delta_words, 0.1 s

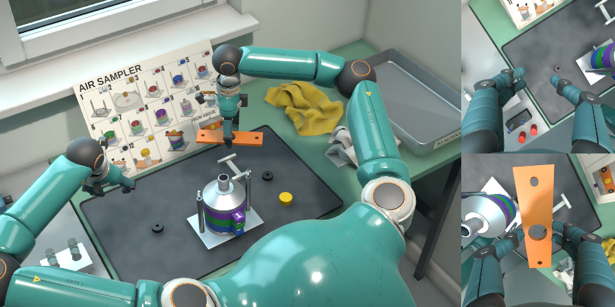R -16 1024 1119, 1 100 0, 9 0 100, 40, tips 0 -29 145, 12 28 146, -12 28 146. L -292 1020 933, 3 90 43, 100 0 -8, 39, tips 0 29 146, 12 -27 147, -12 -27 147. Base. Camera 1222, -1 70 72, 100 1 0

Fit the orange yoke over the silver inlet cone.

R left 5 up 5 near 36 ccw 10 close 15t500520494i500484495m500486496 L up 1 close 1t500500500i500500500m500500500
